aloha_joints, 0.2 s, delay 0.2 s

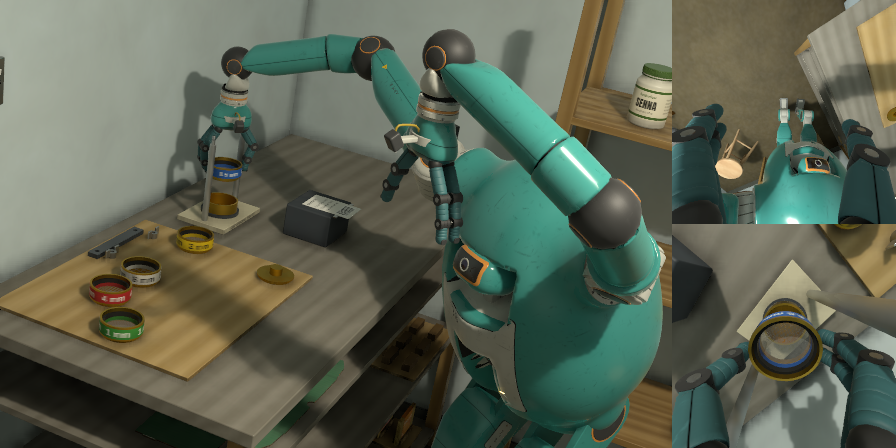R joints 75 125 -89 70 127 -72 -30, 252 -747 928, -1 -1 -100, 98 -21 -1, 69, tips 0 -43 146, 12 43 147, -12 44 147. L joints 140 60 -67 90 -57 115 -18, 423 121 1205, 0 0 -100, 0 -100 0, 126, tips 0 75 145, 12 -74 147, -12 -74 147. Torso joints 411. Base. Camera 1378 1222 1774, -55 -74 -39, -83 53 15
[2.442, 1.048, -1.163, 1.572, -0.994, 2.005, -0.320, 1.00, 0.000, 0.075, 0.145, 0.012, -0.074, 0.147, -0.012, -0.074, 0.147, 1.302, 2.182, -1.549, 1.226, 2.217, -1.265, -0.519, 0.55, 0.000, -0.043, 0.146, 0.012, 0.043, 0.147, -0.012, 0.044, 0.147, 0.411, 0.000, 0.000, 0.000]

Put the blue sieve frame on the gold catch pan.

[2.442, 1.048, -1.163, 1.572, -0.994, 2.005, -0.320, 1.00, 0.000, 0.075, 0.145, 0.012, -0.074, 0.147, -0.012, -0.074, 0.147, 1.286, 2.147, -1.630, 1.249, 2.255, -1.157, -0.529, 0.43, 0.000, -0.027, 0.144, 0.012, 0.030, 0.146, -0.012, 0.029, 0.146, 0.411, 0.000, 0.000, 0.000]
